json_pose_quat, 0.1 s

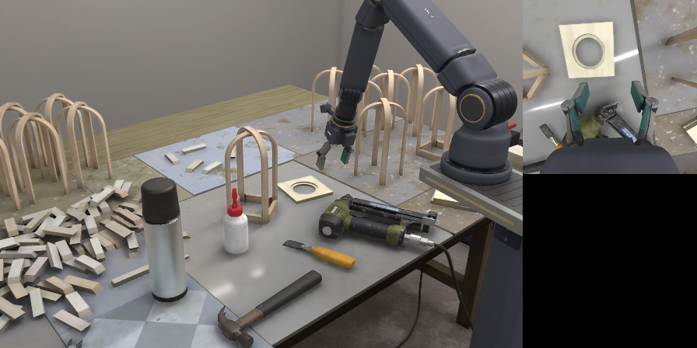R 573 10 109, 29 -1 -96, -3 -100 0, 69. Camera -546 820 736, 80 -42 -44, -47 -88 -1
{"arm": {"position": [0.573, 0.010, 0.109], "rotation": [0.002, 0.989, -0.016, 0.148], "gripper": 0.069}}

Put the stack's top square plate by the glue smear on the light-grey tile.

{"arm": {"position": [0.552, 0.009, 0.124], "gripper": 0.096}}
